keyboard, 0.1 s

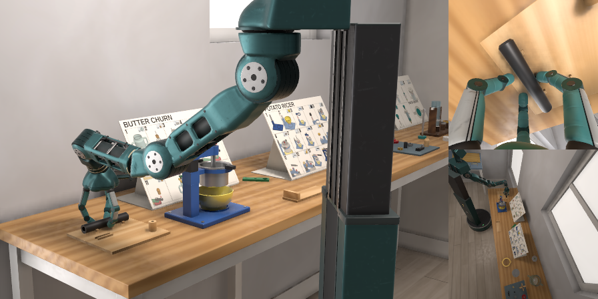R -343 541 1577, 0 100 0, -21 0 -98, 43, tips 0 -27 152, 30 17 152, -23 13 152. Base. Camera 567, 0 21 98, 100 0 0

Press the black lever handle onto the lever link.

> x5 thumb 0 1 0 middle 1 -1 0
